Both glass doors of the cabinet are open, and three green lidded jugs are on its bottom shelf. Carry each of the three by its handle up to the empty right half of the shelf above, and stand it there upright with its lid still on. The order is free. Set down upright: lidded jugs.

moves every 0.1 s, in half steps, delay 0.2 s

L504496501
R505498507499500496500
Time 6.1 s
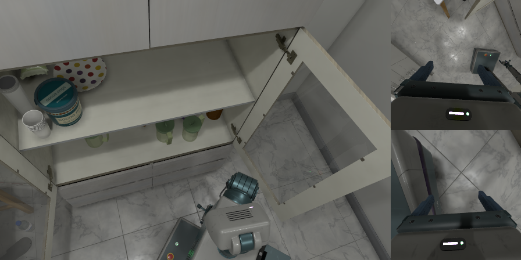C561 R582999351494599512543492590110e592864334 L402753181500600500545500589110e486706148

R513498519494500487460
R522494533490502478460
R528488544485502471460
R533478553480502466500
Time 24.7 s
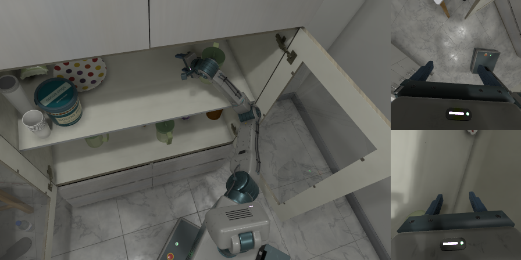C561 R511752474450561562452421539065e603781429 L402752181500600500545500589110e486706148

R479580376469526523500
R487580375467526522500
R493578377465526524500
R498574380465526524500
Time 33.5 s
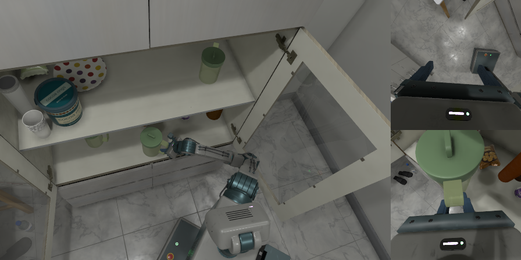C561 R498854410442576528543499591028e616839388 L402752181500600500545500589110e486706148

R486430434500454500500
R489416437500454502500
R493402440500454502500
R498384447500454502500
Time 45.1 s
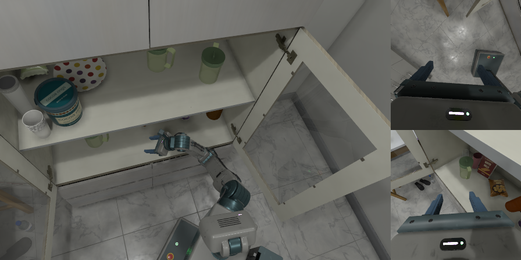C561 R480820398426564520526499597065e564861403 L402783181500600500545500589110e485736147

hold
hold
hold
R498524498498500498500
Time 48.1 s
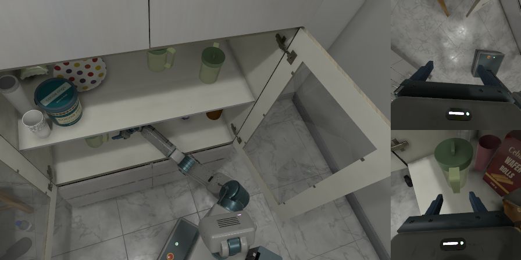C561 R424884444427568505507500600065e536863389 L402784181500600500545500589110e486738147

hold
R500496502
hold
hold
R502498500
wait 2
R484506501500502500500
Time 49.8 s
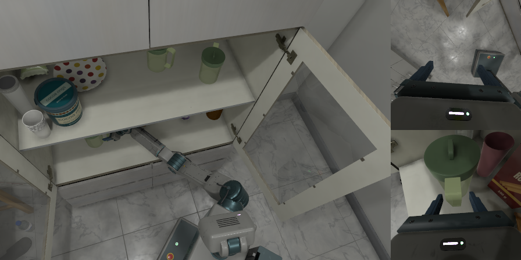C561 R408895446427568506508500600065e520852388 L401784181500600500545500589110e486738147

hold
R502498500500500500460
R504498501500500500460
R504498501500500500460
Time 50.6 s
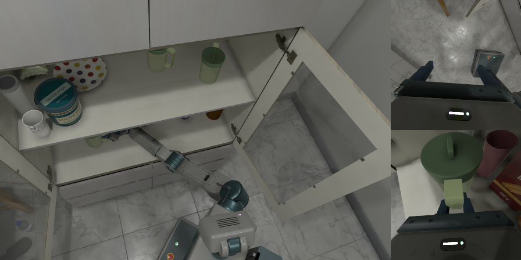C561 R406897446427568506508500600027e518849388 L402784181500600500545500589110e486738147

hold
R502496498
R502484498
R502470498
R502448500
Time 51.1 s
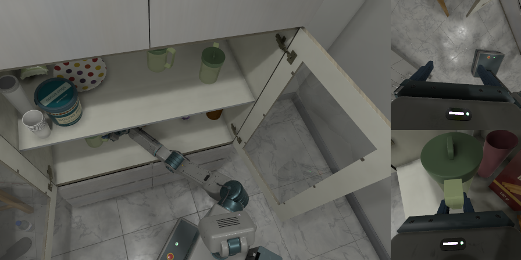C561 R406897446427568506508500600027e518849388 L402784181500600500545500589110e486738147

R504436501
R504446501
R504468501
hold
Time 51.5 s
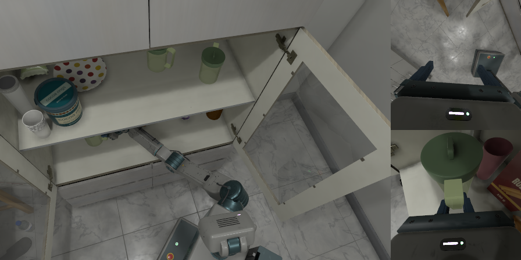C561 R406890446427568506508500600027e518850388 L402784181500600500545500589110e486738147

hold
hold
R514488490
R528478479498500502500
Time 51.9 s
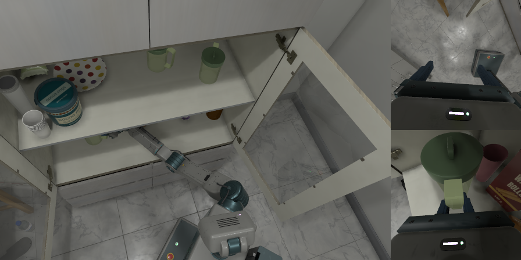C561 R406887446427568506508500600027e519850388 L402784181500600500545500589110e486738147

R548468462
R565460449
R581454438500502500500
R591450430
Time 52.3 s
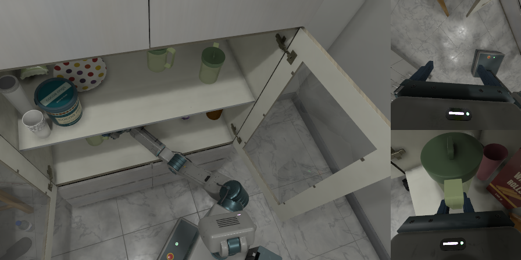C561 R409884443427568506508500600027e523855387 L401784181500600500545500589110e486738147

R596448424
R598448425
R598446425
R596444424
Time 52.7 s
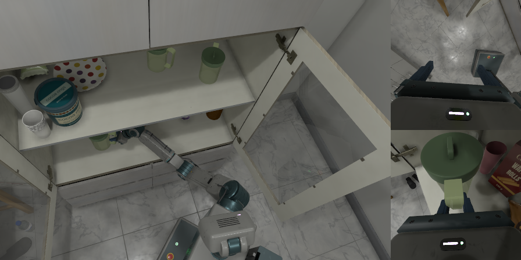C561 R424876432427568507509500600027e537869383 L402784181500600500545500589110e486738147

R592440422
R590436423500496502500
R586432423500494502500
R582428424500492500500
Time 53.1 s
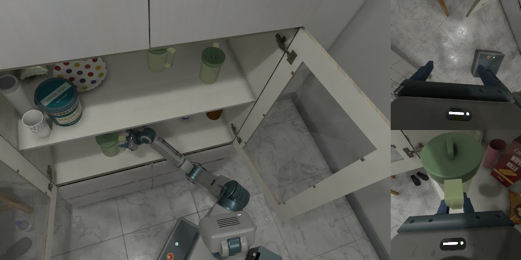C561 R440867419427568507509500600027e550876382 L402784181500600500545500589110e486738147

R580422423498490500500
R577418427498490500500
R575414429498488500500
R574412431500488502500
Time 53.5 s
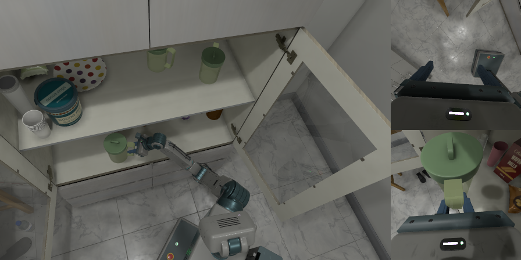C561 R454855406427568504506500600027e559878383 L402784181500600500545500589110e486737147

R571410434500490502500
R569412438500492500500
R563418445500492500500
R556426453
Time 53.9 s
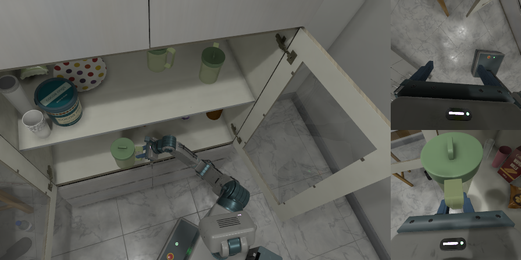C561 R465843395427568500500500600027e563875390 L402784181500600500545500589110e486737147

R545440464
R536452472500496502500
R523468484
hold
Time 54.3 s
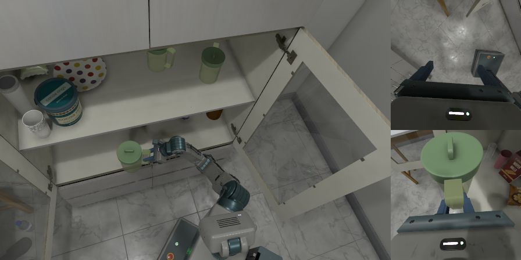C561 R477829385427568498496500600027e562869397 L402784181500600500545500589110e486737147

hold
hold
hold
R502494500
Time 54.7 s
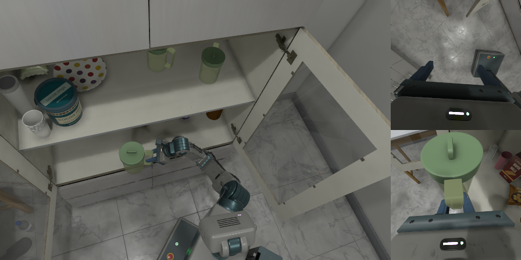C561 R480825383427568496495500600027e562866400 L402784181500600500545500589110e486737148

R502488500e493492497 L504488499e498490502
R502478500e493482497 L504478501e498480502
R502466500e496470497 L504464501e498466502
R504456501e498458498 L504454501e497456504
R504446499e494450501 L504444501e499446506
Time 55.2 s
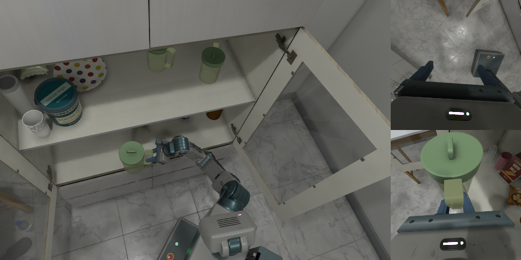C561 R479824383427568496495500600027e561865400 L402782181500600500545500589110e486736148

R504438501e487446502 L504438501e499442508
R502442500e489448502 L502440500e499444506
R502446500e494450501 L502446500e499446504
R502452500e500454498 L502450498e498450502
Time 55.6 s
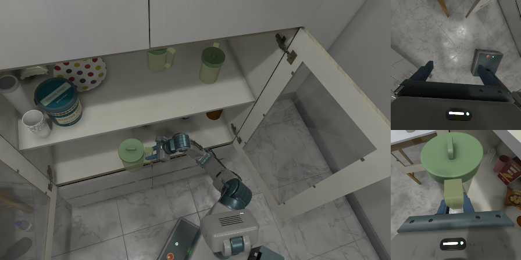C561 R479815383427568496495500600027e560857400 L402774181500600500545500589110e486728148

R504448501e498452498 L504450499e498450502
R504450501e500452498 L504450499e498450502
R504450501e500452498 L504450501e498450502
R504452501e500454498 L504450501e498450502
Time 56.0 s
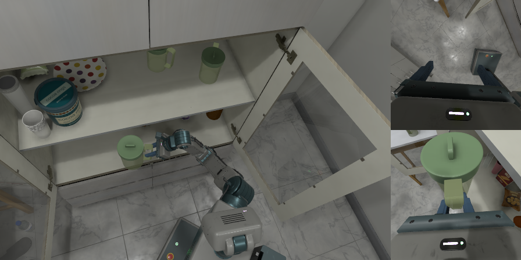C561 R479807383427568496495500600027e559849400 L402765181500600500545500589110e486720148

R502452500e498454498 L504450501e498450502
R502450500e498452498 L504450501e498450502
R502450500e498452498 L504450501e498450502
R504450501e500452498 L502450500e498450502
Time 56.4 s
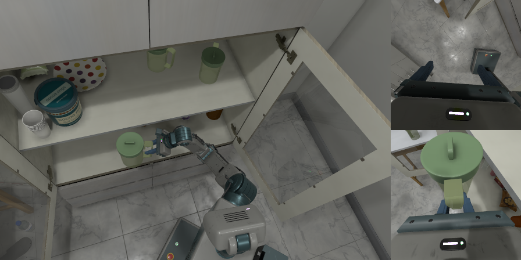C561 R479798383427568496495500600027e560840400 L402757181500600500545500589110e486712148

R504450501e500452498 L504450501e498450502
R504446501e498450500 L504446501e497448504
R504448501e498450500 L504448501e497448504
R504450501e498452498 L504450501e497450504
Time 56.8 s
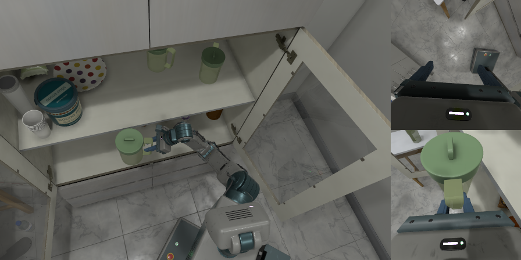C561 R479790383427568496495500600027e560832400 L402749181500600500545500589110e486703148

R504452501e500454498 L504452501e498452502
R502450500e498454498 L504450501e498450502
R502450500e498452498 L504450501e498450502
R504450501e498452498 L504450501e498450502
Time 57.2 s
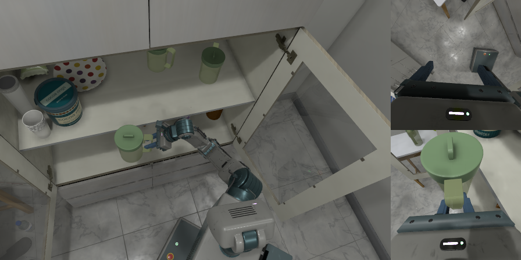C561 R479782383427568496495500600027e560824400 L402741181500600500545500589110e486695148

R504450501e498452498 L504450501e498450502
R504450501e498452500 L504448499e497448504
R504452501e498454498 L504450499e498450502
R504452501e498454498 L504452501e498452502
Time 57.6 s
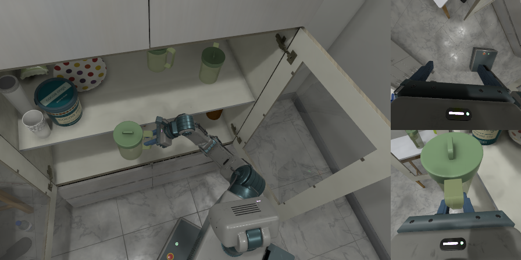C561 R479774383427568496495500600027e560816400 L402732181500600500545500589110e486687148

R504456501e503456496 L502456500e496454501
R504462501e509460494 L502462500e494458497
R504474501e509472494 L504474501e494470497
Re507484495 Le496484497
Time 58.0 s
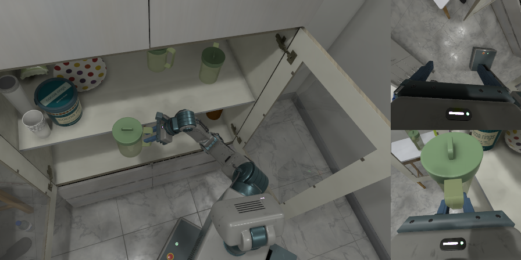C561 R479766383427568496495500600027e560808400 L402725181500600500545500589110e486679148

hold
hold
R504494503498502500500 L502494500
R505490515498508500500
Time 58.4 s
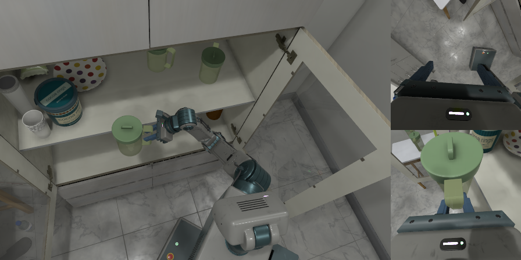C561 R479763383427568496495500600027e561804399 L402722181500600500545500589110e486676147

R508486532500516500500
R515486552500526502500
R520486565500534502500
R527488574500540502500 L506496501
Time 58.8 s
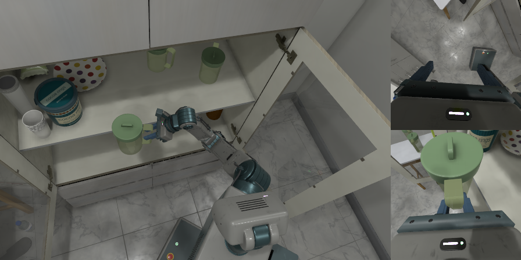C561 R479763384427568498497501600027e562803401 L401722181500600500545500589110e486676148

R532490577500544500500
R537494582500546500500
R541496583500546500500
R545496586502546500500
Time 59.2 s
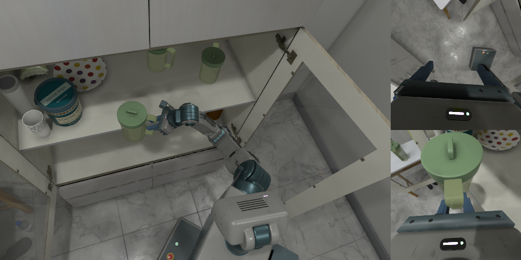C561 R483761397428568515521501598027e569798407 L402722181500600500545500589110e486676147

R549496587502546500500
R552496591500546500500
R554494592500544500500
R556496594500544500500
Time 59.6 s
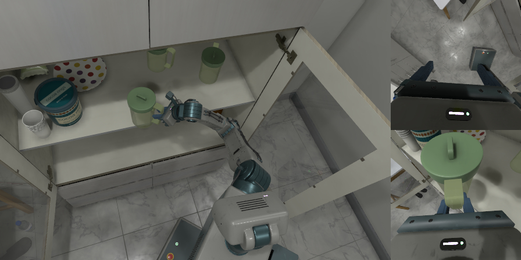C561 R490761411436569534547500588027e581791414 L402722181500600500545500589110e486676148

R558496594502544500500
R558502594502544500500
R556508592502544502500
R552522581500538500500
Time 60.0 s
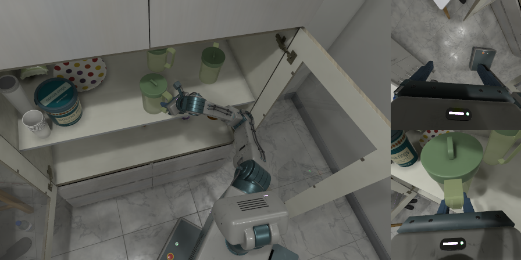C561 R499761428447569550569500573027e595780420 L402721181500600500545500589110e486676148

R544532567500532500500
R532542547500522500500
R520544526502514500500
R510538512
